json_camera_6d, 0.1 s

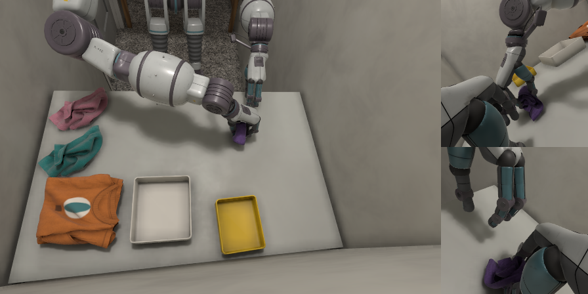R 77 -60 908, -12 51 85, 98 -7 18, 13, tips 21 37 153, 30 71 155, 6 70 155. L 114 -194 936, -10 72 68, -8 -69 72, 42, tips 21 -27 153, 30 -89 155, 6 -89 155. Base. Camera 822, 13 -41 -90
{"right": {"position": [0.077, -0.060, 0.908], "rotation": [-0.154, -0.856, 0.494, 0.981, -0.072, 0.181], "gripper": 0.013, "thumb": [0.021, 0.037, 0.153], "index": [0.030, 0.071, 0.155], "middle": [0.006, 0.070, 0.155]}, "left": {"position": [0.114, -0.194, 0.936], "rotation": [-0.991, -0.016, -0.131, -0.084, -0.690, 0.719], "gripper": 0.042, "thumb": [0.021, -0.027, 0.153], "index": [0.030, -0.089, 0.155], "middle": [0.006, -0.089, 0.155]}, "base": [0.000, 0.000, 0.000]}

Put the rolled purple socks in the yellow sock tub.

{"right": {"position": [0.079, -0.065, 0.895], "rotation": [-0.153, -0.856, 0.493, 0.981, -0.071, 0.181], "gripper": 0.000, "thumb": [0.021, 0.041, 0.153], "index": [0.030, 0.070, 0.154], "middle": [0.006, 0.068, 0.155]}, "left": {"position": [0.114, -0.194, 0.936], "rotation": [-0.991, -0.016, -0.130, -0.083, -0.690, 0.719], "gripper": 0.042, "thumb": [0.021, -0.027, 0.153], "index": [0.030, -0.089, 0.155], "middle": [0.006, -0.089, 0.155]}, "base": [0.000, 0.000, 0.000]}
